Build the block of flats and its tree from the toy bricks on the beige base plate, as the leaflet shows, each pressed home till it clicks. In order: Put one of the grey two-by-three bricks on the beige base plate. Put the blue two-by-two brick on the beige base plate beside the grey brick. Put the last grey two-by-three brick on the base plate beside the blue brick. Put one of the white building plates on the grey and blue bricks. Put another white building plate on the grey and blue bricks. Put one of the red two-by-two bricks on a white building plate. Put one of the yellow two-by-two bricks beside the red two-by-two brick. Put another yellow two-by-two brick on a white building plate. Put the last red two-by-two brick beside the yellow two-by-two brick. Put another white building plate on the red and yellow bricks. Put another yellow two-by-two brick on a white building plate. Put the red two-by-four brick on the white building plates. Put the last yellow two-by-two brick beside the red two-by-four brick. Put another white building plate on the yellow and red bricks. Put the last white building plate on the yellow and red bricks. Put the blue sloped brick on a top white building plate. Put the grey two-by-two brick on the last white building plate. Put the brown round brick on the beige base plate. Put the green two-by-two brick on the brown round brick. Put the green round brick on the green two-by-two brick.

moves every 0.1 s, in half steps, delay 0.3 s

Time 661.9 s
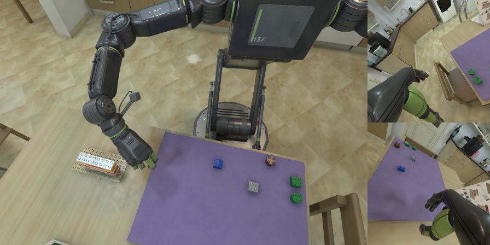C557 R468656315504600498578496438039t515520625i524574625m506573625r490540566l479539560e447602404 L637607312500600500511500599096t515512623i521394624m504394625r487393622l472396602e698593372

R539504504500462500500e516502464
R540504501498462500500
R541506503500462500500
R539504504500462500500
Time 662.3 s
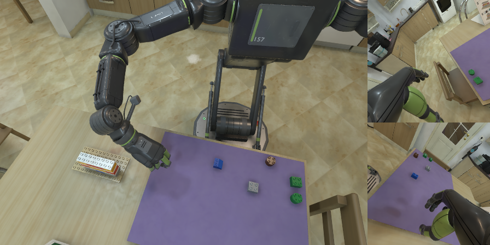C557 R476658315504600498592496462039t515520625i524574625m506573625r490540566l479539560e449604397 L637607312500600500511500599096t515512623i521394624m504394625r487393622l472396602e698593372

R541504503500462502500
R541504503500464502500
R539504504500462500500
R538504502500462500500
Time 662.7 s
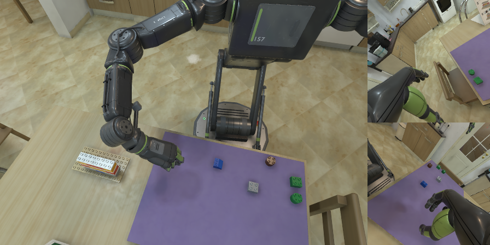C557 R485659315504600499599496491039t515520625i524574625m506573625r490540566l479539560e453605389 L637608312500600500511500599096t515512623i521394624m504394625r487393622l472396602e698593373

R540504501500462500500
R539504504500462500500e528500464
R539504504500464502500e530498462
R539504504500464502500e532500464
